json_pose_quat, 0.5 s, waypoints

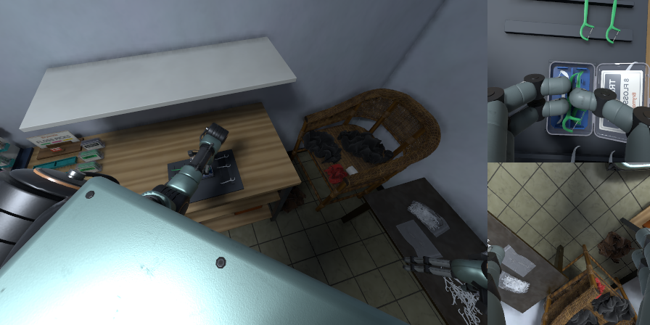R 347 -477 193, 0 0 -100, 0 100 0, 126, tips 0 -75 146, 12 74 147, -12 74 147. L 426 392 69, -30 36 -88, 76 65 1, 0, tips 0 9 129, 12 -6 130, -12 -7 131. Base. Head 24 58. Camera 116 27 819, 48 22 -85, 41 -91 0
{"right": {"position": [0.347, -0.477, 0.193], "rotation": [0.001, 0.000, -1.000, -0.001], "gripper": 0.126, "thumb": [0.000, -0.075, 0.146], "index": [0.012, 0.074, 0.147], "middle": [-0.012, 0.074, 0.147]}, "left": {"position": [0.426, 0.392, 0.069], "rotation": [0.217, -0.403, -0.883, -0.104], "gripper": 0.000, "thumb": [0.000, 0.009, 0.129], "index": [0.012, -0.006, 0.130], "middle": [-0.012, -0.007, 0.131]}, "base": [0.000, 0.000, 0.000], "head": [0.419, 1.012]}

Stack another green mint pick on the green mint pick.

{"left": {"position": [0.436, 0.401, 0.046], "rotation": [0.215, -0.410, -0.881, -0.099], "thumb": [0.000, 0.007, 0.127], "index": [0.012, -0.005, 0.129], "middle": [-0.012, -0.003, 0.129]}}
